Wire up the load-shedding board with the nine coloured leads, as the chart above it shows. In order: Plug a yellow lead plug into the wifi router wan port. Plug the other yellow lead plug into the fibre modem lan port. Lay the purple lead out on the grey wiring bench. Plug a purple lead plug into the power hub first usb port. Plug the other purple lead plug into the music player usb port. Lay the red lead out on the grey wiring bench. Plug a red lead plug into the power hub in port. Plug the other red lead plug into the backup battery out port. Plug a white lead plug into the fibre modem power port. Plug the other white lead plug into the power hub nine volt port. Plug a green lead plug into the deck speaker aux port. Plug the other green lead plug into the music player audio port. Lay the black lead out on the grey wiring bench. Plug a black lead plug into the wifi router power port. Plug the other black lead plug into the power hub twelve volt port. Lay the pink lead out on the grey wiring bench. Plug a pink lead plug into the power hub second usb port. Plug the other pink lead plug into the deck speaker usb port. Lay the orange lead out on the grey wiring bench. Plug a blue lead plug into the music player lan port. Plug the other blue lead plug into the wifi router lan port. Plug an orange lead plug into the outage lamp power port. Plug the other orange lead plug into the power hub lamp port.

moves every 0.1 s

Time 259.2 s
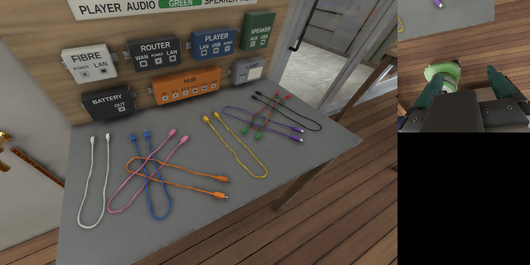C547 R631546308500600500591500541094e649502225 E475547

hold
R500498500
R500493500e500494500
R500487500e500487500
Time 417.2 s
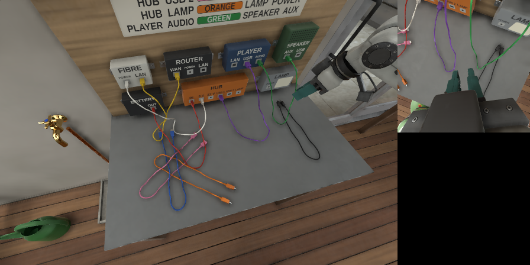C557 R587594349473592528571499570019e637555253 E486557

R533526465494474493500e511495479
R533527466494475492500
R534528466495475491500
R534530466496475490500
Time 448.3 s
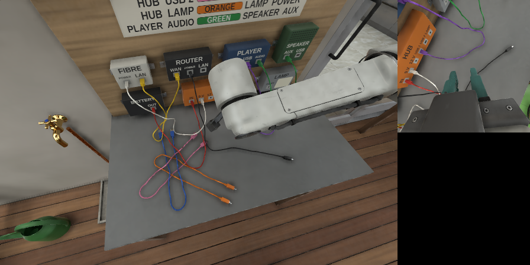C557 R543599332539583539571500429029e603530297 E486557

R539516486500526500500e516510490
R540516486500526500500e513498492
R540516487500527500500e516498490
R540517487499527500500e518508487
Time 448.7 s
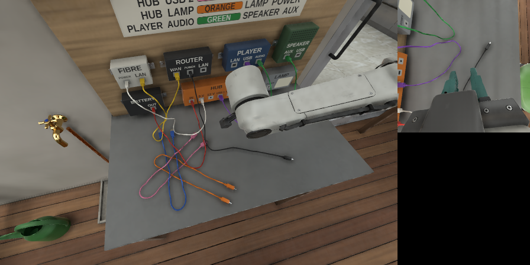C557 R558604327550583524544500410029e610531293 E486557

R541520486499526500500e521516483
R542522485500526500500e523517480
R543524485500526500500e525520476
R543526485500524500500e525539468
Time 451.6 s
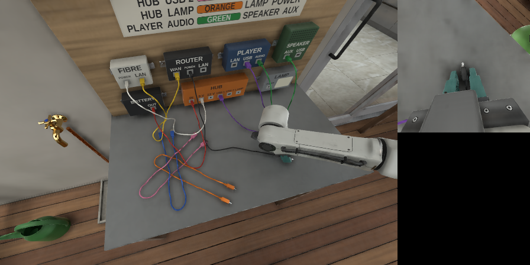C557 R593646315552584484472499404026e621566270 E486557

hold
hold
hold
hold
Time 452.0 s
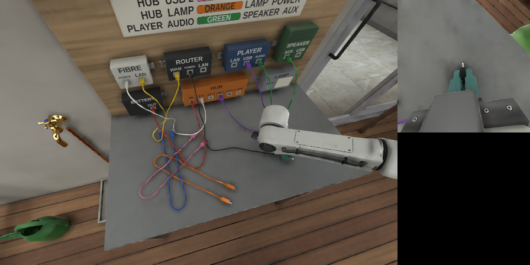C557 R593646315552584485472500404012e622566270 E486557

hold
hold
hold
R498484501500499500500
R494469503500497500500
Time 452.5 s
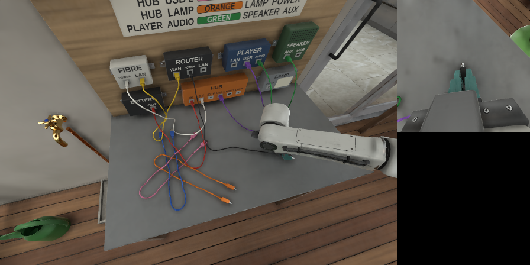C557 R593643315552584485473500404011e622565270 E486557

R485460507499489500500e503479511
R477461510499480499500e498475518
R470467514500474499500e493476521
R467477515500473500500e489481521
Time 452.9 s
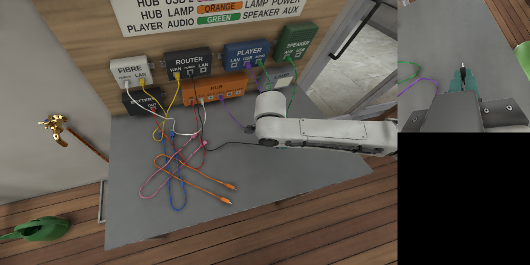C557 R584628320555584499498500400011e622556276 E486557

R466485516500473500500e487484520
R467489515500474500500e486486519
R468492515500473500500e487486517
R468495515500473500500e488488515
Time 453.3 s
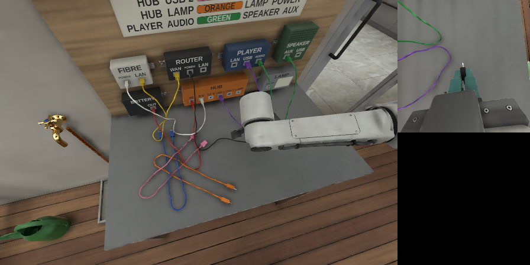C557 R570623326551584520536500407011e616550284 E486557

R469497515500473500500e488489513
R469498514500473500500e489488512
R470499514500473501500e491488510
R470499515500474501500e492489509
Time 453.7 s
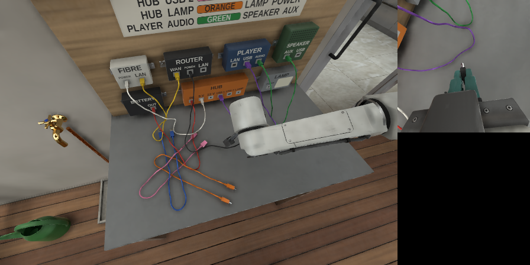C557 R555622333538584540573499431011e611545290 E486557

R470499516501474500500e493489508
R470499517501473500500e492488508
R470499518500473500500e493488507
R470499519500473501500e494488506
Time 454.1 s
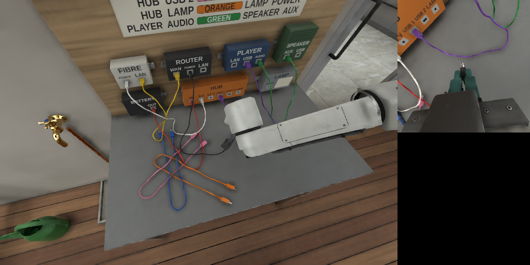C557 R542622341520583551593499464011e608540293 E486557

R470499521500473501500e494487506
R470499524500473501500e493489506
R471498529500473500500e491488507
R472499534500474500500e488489508
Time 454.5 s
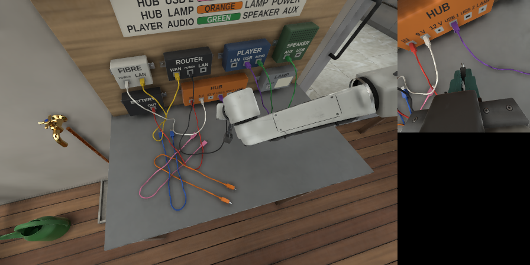C557 R531622350502584555600499498011e604535296 E486557

R476500541500477501500e484489510
R481502547500482501500e480492511
R486508547500490501500e475502512
R489515543
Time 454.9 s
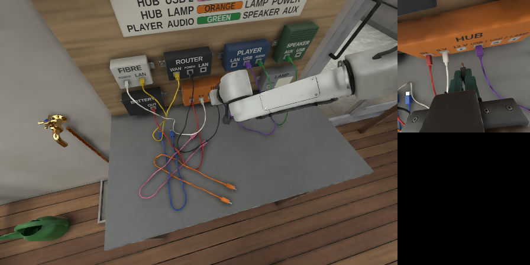C557 R522624371487584553597500524011e595532301 E486557

R493522530e480525505
R497522517e489530500
R500515506e498521497
Re499510499
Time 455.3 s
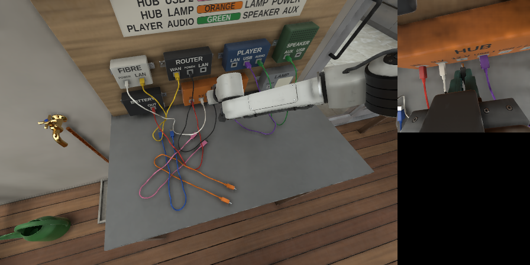C557 R521631377486583553597500524011e590541302 E486557

R501500500
R501500500500500500500
hold
hold
hold
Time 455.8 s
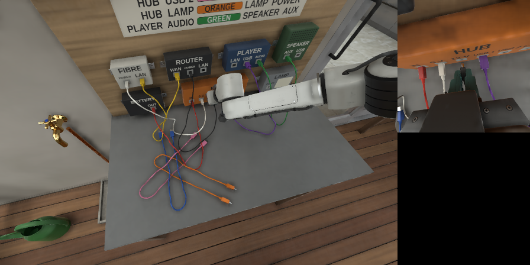C557 R521632377487583554597500524011e590542302 E486557

R499500502501500500500
R498500505502500500500
R498500507
R498499507
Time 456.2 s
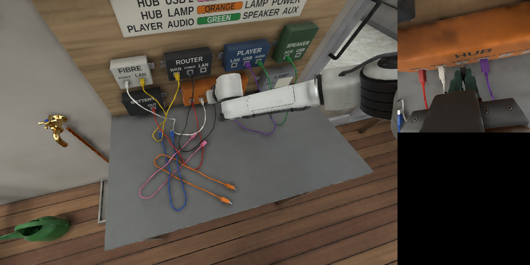C557 R520632379487583555597500524011e589543302 E486557

R498499506
R498499507
R498499509
R498499510
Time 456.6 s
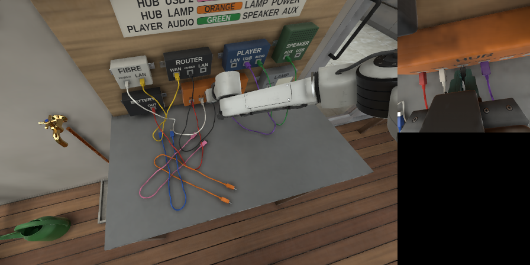C557 R520632381487583554597500524011e587543303 E486557

R497499511
R498499510
R498499510502500501500
hold
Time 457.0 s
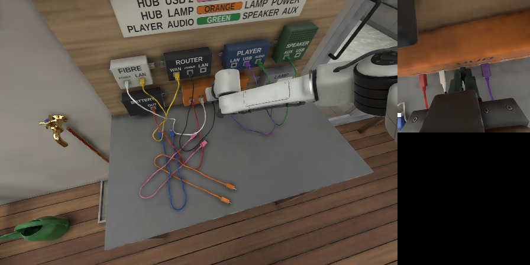C557 R520632382487584553597500524011e586542303 E486557

hold
R499499505
R500499500
R500499499
hold
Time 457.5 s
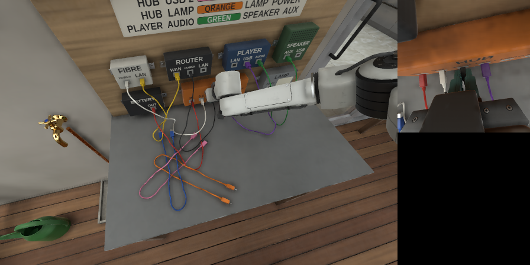C557 R520632381487583554597500524011e587544302 E486557

hold
R500499500501500500515
hold
hold
hold
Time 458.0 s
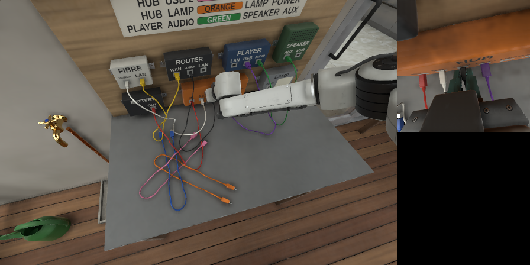C557 R520632381487582555597500524018e588544302 E486557

R500499499
hold
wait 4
R501501500
Re499497501
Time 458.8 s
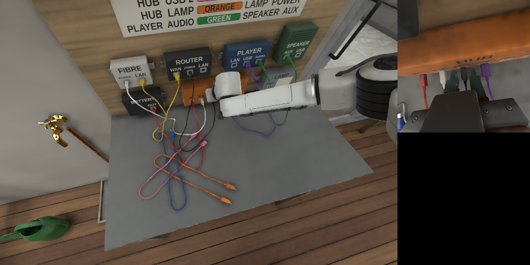C557 R520632381486582555597500524026e588544302 E486557

hold
hold
hold
R503488490499500500493
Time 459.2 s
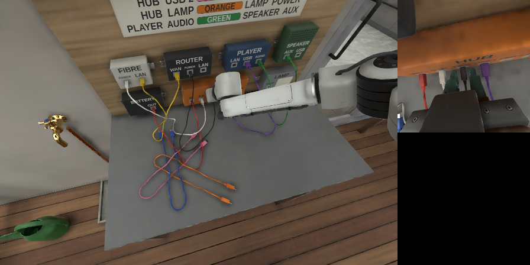C557 R520632381486582555597500524026e587543302 E486557

R505477479
R508470468
R509473460499499500500e529475491
R508478453497497499500
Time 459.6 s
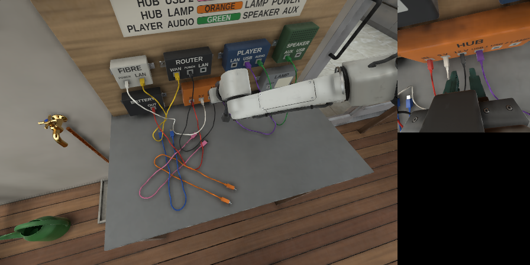C557 R522622371486583555597500524025e598535300 E486557

R502485449495495498500
R490491449494494498500e506485498
R479496451493494498500e494489504
R470499453493494498500e484493509
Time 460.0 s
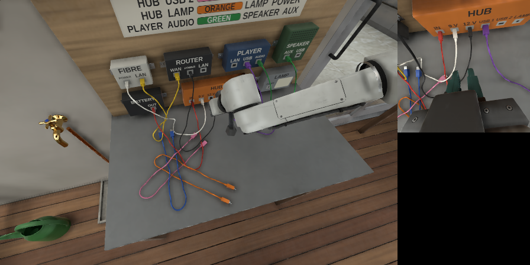C557 R520617348484587547595500532019e602529298 E486557

R466500455492494497500
R464500457492493497500
R463501458492493497500e467495514
R463502459492493496500e463495514
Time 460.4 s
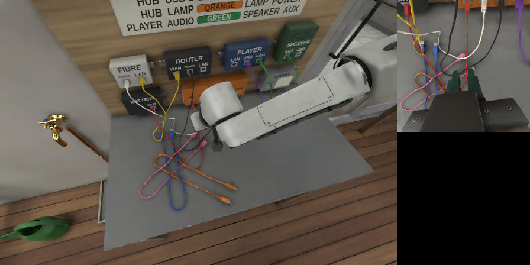C557 R505617330484592536591500541019e591526303 E486557

R462502460493492496500e460496513
R461503461493492496500
R460501462493493496500
R460504462492493496500
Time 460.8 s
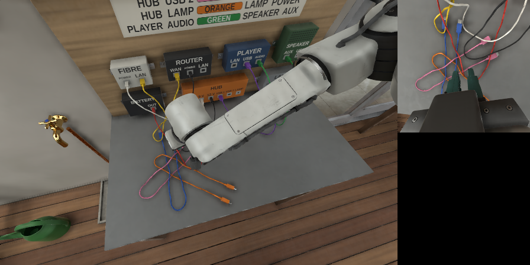C557 R488618314486596524586500550019e574527308 E486557

R461504462493493496500e453501505
R461505462493493496500e450502503
R461506463494494496500e451505499
R462508463494494496500e453509497
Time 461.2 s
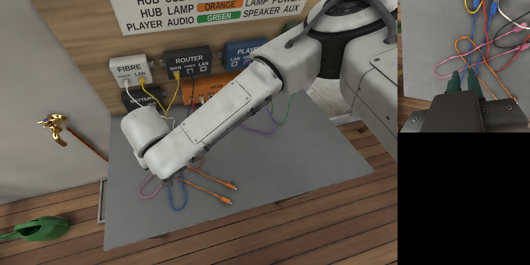C557 R472620298490599514581500559019e554528309 E486557

R463511464495494496500e453512494
R466518466496495496500e454518491
R469518471497496497500e461516490
R479522479497497498500e472517491
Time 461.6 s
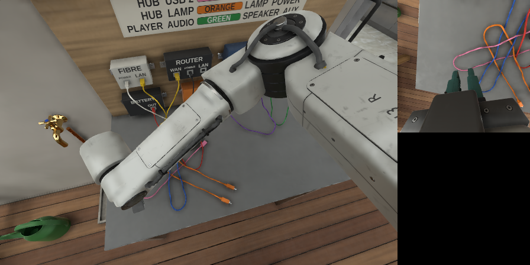C557 R457627284495600507576499565019e535535306 E486557

R488521489e485514494
R496513495e494508497
Re499504499
R500500500
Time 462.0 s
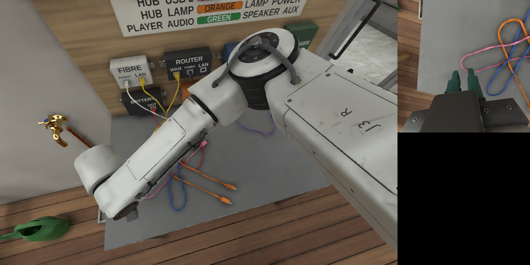C557 R454633281496600505576500566019e530538304 E486557

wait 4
R500499500
hold
hold
hold
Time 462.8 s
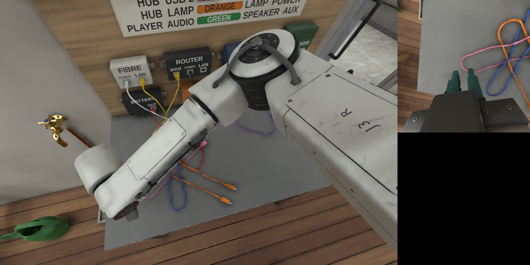C557 R454633281496600505576500565019e530539304 E486557

R500509500
R499520499
R498527498
R498527498e494518494
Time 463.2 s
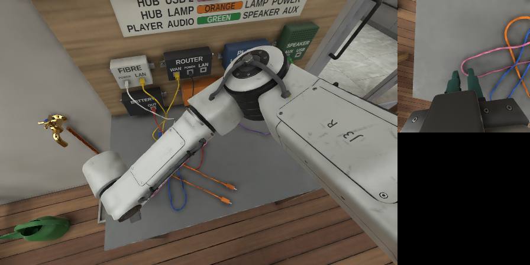C557 R453641281496600505576500565019e529544303 E486557

R499523499e495513495
R500518499e496510496
R500510500
hold
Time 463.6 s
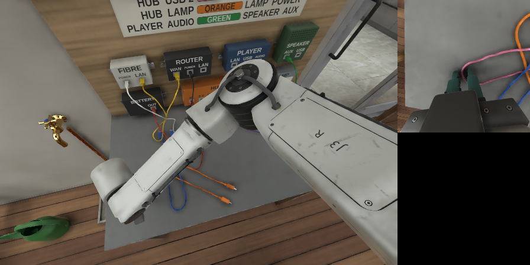C557 R453648280496600505576500565019e527548301 E486557

hold
R500499500500500500481
hold
hold
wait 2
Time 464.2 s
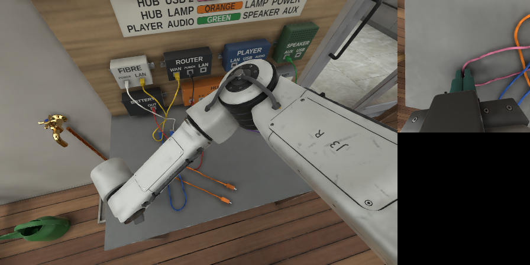C557 R453648280496600505576500565004e527548301 E486557

hold
hold
hold
hold
R501485501
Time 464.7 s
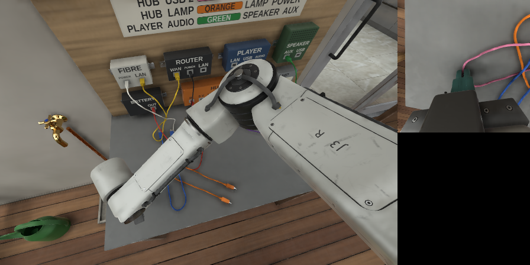C557 R453647280496600505576500566003e528548301 E486557

R502470502
R505457505e511471510
R508453507e512466510
R512451511e517464510
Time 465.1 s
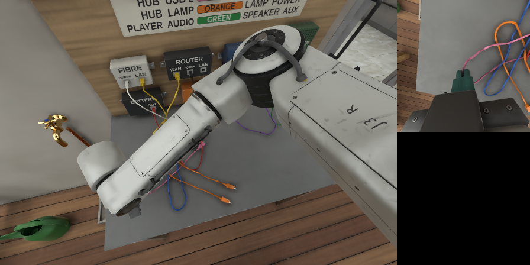C557 R455632283495600506576500565003e532538305 E486557

R515452514e521464509
R518454518501499501500e527465509
R520456521502498502500
R523459523503497503500
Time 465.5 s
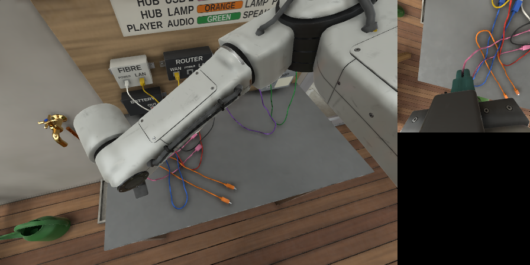C557 R462612290493600507575500567003e543523308 E486557

R524460524504496503500
R525461524504496504500e540470500
R525461525504496504500e540469497
R525462526505496504500e541470494
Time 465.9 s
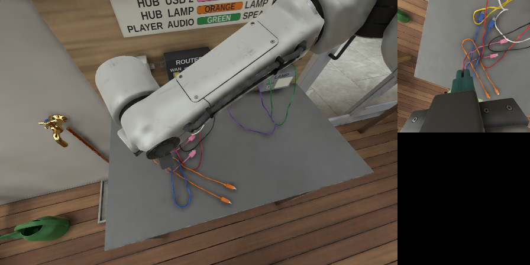C557 R474594301486598513570500571003e560511308 E486557

R526463526505496505500e543474491
R527464526504496505500
R527464527504496505500
R525462526504496505500
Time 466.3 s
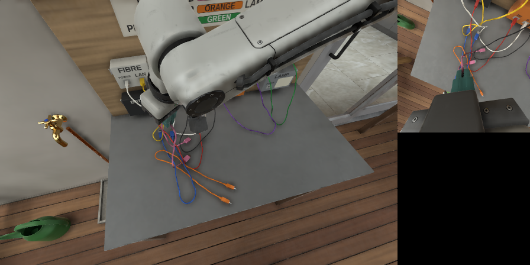C557 R484580311479596518566500575003e579501304 E486557

R523460523504496504500
R519457519504497504500e533491486
R514456515503497504500e527495488
R509460509502498503500
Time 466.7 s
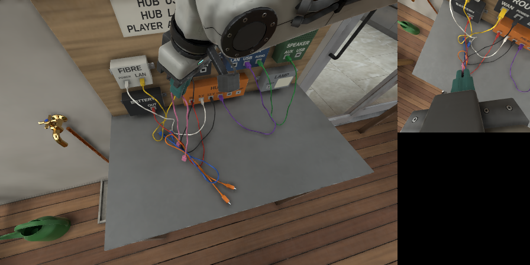C557 R492563319472594521562500578003e593496297 E486557

R504467504502498502500e510496494
R501480501e505502498
hold
hold
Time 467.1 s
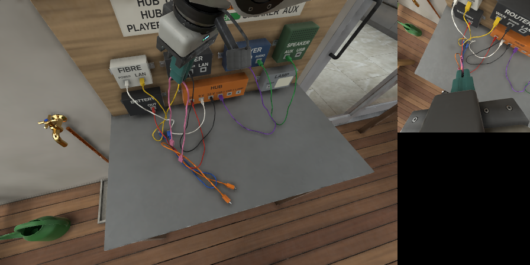C557 R493553320470593523561500579003e596495296 E486557

hold
R500500500
hold
hold
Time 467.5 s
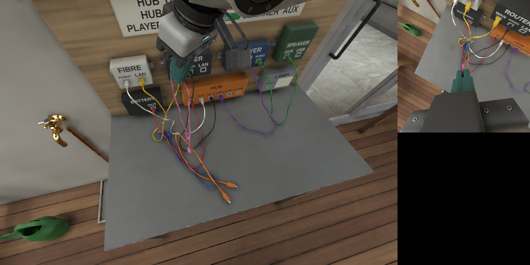C557 R493553320470593523561500579003e596495296 E486557

hold
hold
hold
hold
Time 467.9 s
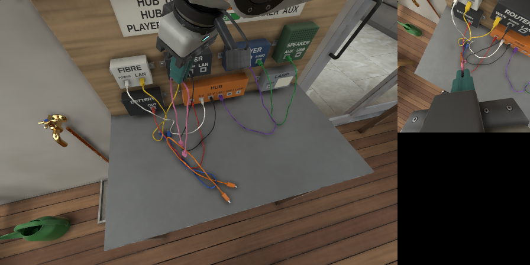C557 R493553320470593523561500579003e596495296 E486557

R500480500
R500471500e500501501
R500514500e501526509
R500559500e500544513
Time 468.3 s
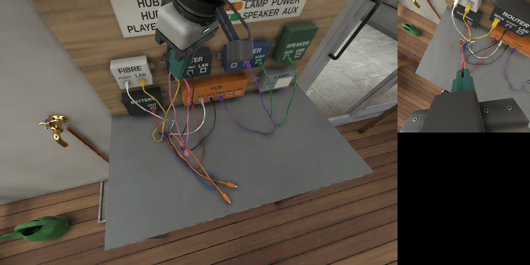C557 R493555321470593522561500579003e596499297 E486557

R500517500e500511503
R500455499e500473492
R501484499e500489497
R500549499e500527507
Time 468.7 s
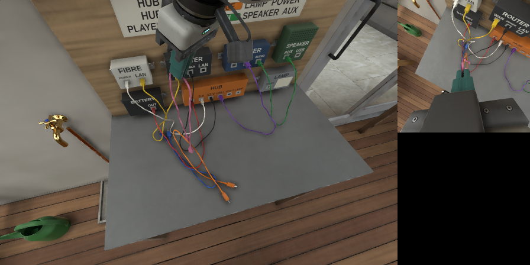C557 R493555321471593523561500579003e596499297 E486557

R499535499
R500482498
R501468499
hold
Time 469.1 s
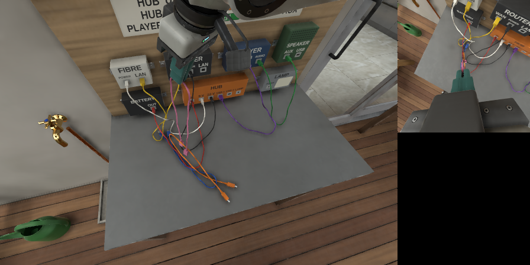C557 R493553320470593523561500579003e596500297 E486557

hold
hold
hold
hold
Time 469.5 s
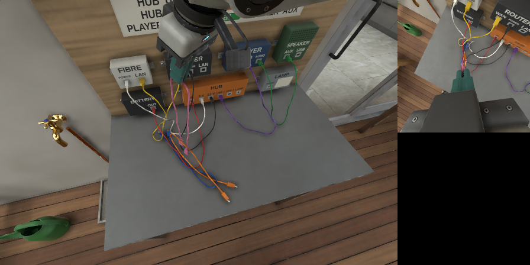C557 R493553320470593523561500579003e596500297 E486557

hold
hold
hold
hold
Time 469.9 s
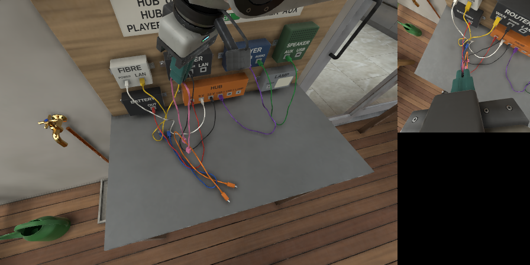C557 R493554320470593523561500579003e596500297 E486557

hold
hold
hold
hold
